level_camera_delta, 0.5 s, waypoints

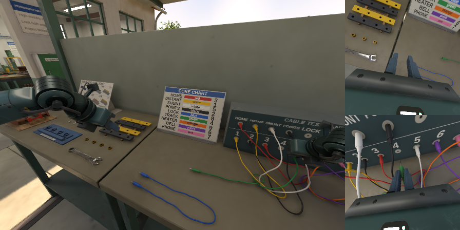R 483 350 362, 26 76 59, 92 -1 -40, 10. L -225 239 387, 18 79 58, 95 0 -30, 26. Base. Camera 465, 0 43 90, 100 0 0

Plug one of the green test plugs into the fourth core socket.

R498501510500500500490 L500500500
